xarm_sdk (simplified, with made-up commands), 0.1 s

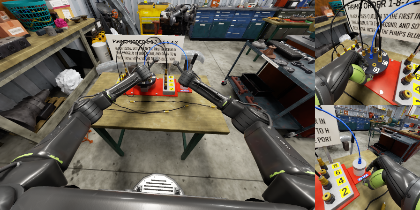R 691 -147 129, 48 19 -85, 59 -79 15, 14, tips 15 26 124, 15 68 126, 6 43 74, -10 40 66, -21 39 59. L 707 107 131, 43 -29 -86, -67 -74 -8, 14, tips 15 -27 124, 15 -68 125, 6 -43 74, -10 -40 66, -21 -39 59. Base. Head 3 49. Camera 102 2 571, 65 4 -76, 6 -100 0
right.set_servo_cartesian([691.2, -147.4, 128.9, 169.7, -29.7, 42.0])
right.set_gripper_position(124)
right.move_thumb(15.1, 26.4, 124.4)
right.move_index(15.2, 67.7, 125.9)
right.move_middle(6.5, 43.2, 73.6)
right.move_ring(-9.8, 40.1, 66.3)
right.move_little(-21.2, 39.5, 59.1)
left.set_servo_cartesian([707.1, 107.1, 130.7, -174.8, -30.8, -44.6])
left.set_gripper_position(122)
left.move_thumb(15.1, -26.7, 124.2)
left.move_index(15.0, -67.6, 124.9)
left.move_middle(6.4, -43.3, 74.4)
left.move_ring(-10.0, -40.3, 66.2)
left.move_little(-21.1, -39.4, 59.2)
base.move(0.0, 0.0, 0.0)
head.move(3.2, 49.3)

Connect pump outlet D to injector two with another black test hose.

right.set_servo_cartesian([691.8, -146.1, 128.4, 169.7, -29.7, 42.1])
right.set_gripper_position(122)
right.move_thumb(15.2, 26.7, 124.3)
right.move_index(15.1, 67.5, 125.8)
right.move_middle(6.5, 43.3, 73.8)
right.move_little(-21.8, 39.5, 58.6)
left.set_servo_cartesian([707.8, 108.4, 130.1, -174.8, -30.8, -44.5])
left.set_gripper_position(123)
left.move_thumb(15.1, -27.3, 124.4)
left.move_index(14.8, -67.4, 124.8)
left.move_middle(6.1, -44.0, 74.4)
left.move_ring(-10.1, -40.7, 66.0)
left.move_little(-21.4, -39.5, 58.5)
base.move(0.1, 0.2, 0.0)
head.move(3.0, 49.3)
